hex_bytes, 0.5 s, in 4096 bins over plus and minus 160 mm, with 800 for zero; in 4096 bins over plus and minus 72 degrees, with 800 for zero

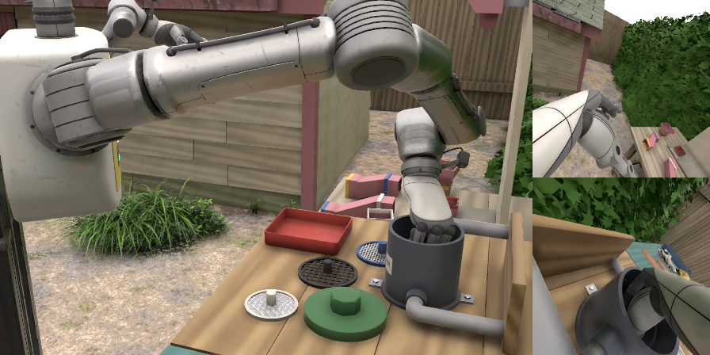R 261 486 882, -12 99 -1, 7 0 -100, 5, tips 16 34 134, 17 64 136, 7 47 80, -11 44 71. L -169 246 1626, 76 57 -32, -34 -8 -94, 104, tips 9 10 133, 25 -112 135, 7 -113 135, -11 -113 131. Base. Camera 535, 0 35 94, 100 1 0

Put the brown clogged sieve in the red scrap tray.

7EB7FE762800800800FF880586D7EB8087A87E67FB7FF7C98008017DD800800800800800800000800800800800800800800800800800800800800800800
